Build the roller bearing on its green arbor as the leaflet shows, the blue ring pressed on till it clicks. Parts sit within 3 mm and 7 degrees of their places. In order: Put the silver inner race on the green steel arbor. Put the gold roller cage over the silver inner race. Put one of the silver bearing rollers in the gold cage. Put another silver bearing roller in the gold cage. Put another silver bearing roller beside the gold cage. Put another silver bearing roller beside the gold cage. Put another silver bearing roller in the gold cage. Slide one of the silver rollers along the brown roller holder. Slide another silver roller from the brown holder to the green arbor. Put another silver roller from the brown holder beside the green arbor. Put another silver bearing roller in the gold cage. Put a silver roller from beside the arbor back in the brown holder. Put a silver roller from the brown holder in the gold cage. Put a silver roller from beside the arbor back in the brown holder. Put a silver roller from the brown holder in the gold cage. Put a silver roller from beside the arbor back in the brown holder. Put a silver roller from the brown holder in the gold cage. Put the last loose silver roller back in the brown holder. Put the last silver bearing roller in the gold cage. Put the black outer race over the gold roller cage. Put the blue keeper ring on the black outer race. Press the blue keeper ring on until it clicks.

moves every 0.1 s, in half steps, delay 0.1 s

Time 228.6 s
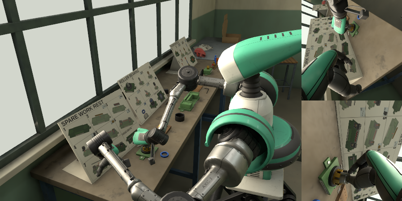C525 R483679509518568571404497527000t515536624i516555626m506544569r490541561l479540555e538606532 L448661444460591513457495410039t515490625i515417626m506456574r490460566l478461559e508626354

hold
hold
hold
hold
R500500502
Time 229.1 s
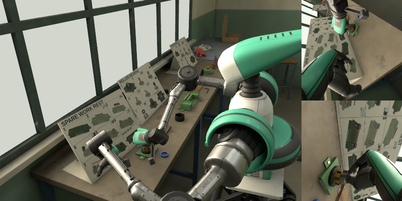C525 R483679509518568571404497527000t514536624i516554626m506544569r490541561l479540555e538606532 L448661444460591513457495410039t515490625i515417626m506456574r490460566l478461559e508626354

hold
hold
hold
Rt501505499i500497499
hold
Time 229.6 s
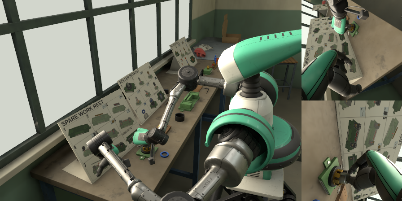C525 R483679509518568571404497527000t514536624i516554626m506544569r490541561l479540555e538606532 L448661444460591513457495410039t515490625i515417626m506456574r490460566l478461559e508626354

hold
R500498502
R500496502
R500496500505500497500
R500498498507500495500
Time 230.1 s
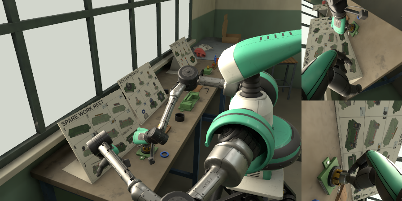C525 R483679509519567572404498527000t515537624i516555626m506544569r490541561l479540555e538606532 L448661444460591513457495410039t515490625i515417626m506456574r490460566l478461559e508626354

R500500498507500495500
hold
R502500500502500498500
hold
hold
